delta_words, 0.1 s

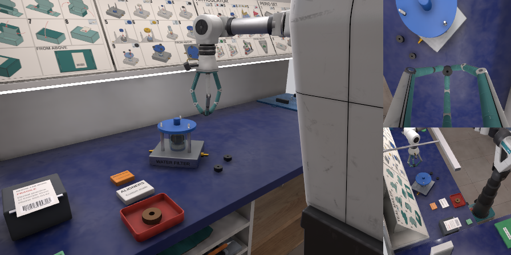R 51 276 918, -1 100 0, -4 0 100, 21, tips 0 -17 198, 15 9 199, -15 8 198. Base. Camera 408, -1 35 94, 100 2 0

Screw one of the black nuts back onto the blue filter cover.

R left 40 up 52 near 28 ccw 23 close 15t500510497i484490494m515493495 B500500500
